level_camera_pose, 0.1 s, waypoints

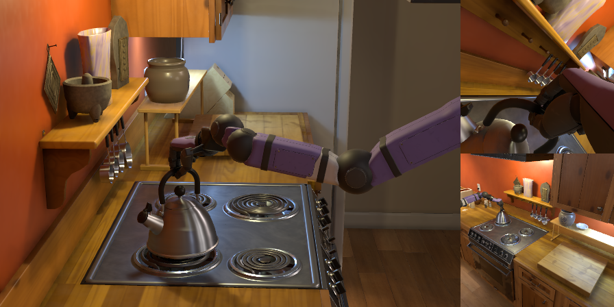R -134 586 1805, -24 93 29, -58 -38 72, 0, tips 15 45 121, 22 55 121, 5 49 121, -8 28 64, -17 31 57. Base. Camera 809, 0 28 96, 100 0 0
R467647701476593529442462572000t500500500i500500500m500500500r500500500l500500500 B500500500

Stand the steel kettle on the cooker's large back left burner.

R466650701477593530444462574000t500528483i499489496m499485490r500500499l501500502
